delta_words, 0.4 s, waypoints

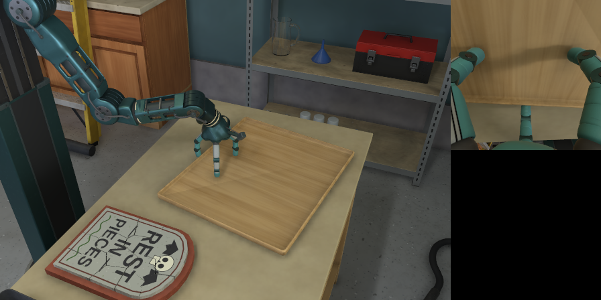R -43 877 1159, 0 100 0, -86 0 -52, 124, tips 0 -71 153, 62 36 153, -60 34 153. Base. Camera 899, -1 59 81, 100 2 0

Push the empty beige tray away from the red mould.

R right 12 near 2 tipaway 0 close 4t500500500i500500500m505497501 B500500500
